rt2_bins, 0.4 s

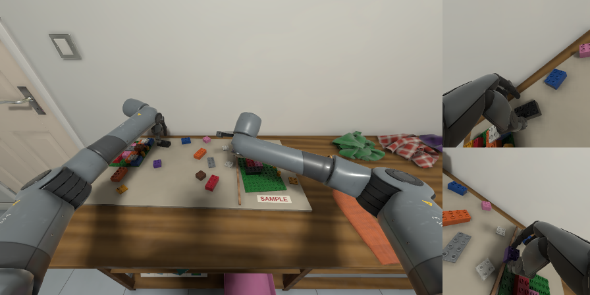R 678 -40 78, 6 2 -100, 100 -3 6, 14, tips 16 26 123, 26 69 125, 6 44 66, -13 41 58. L 781 342 65, 0 0 -100, -100 -3 0, 27, tips 16 -17 124, 26 -76 125, 6 -44 75, -13 -40 66. Base. Head 3 38. Camera 137 4 505, 79 4 -61, 5 -100 0

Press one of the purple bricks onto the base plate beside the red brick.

0 115 112 112 128 128 118 255 128 128 128 128 127 128 128 129 127 128 129 127 128 128 128 128 128 128 184 128 128 128 128 128 128 128 128 128 128 128 128 128 128 128 128 128
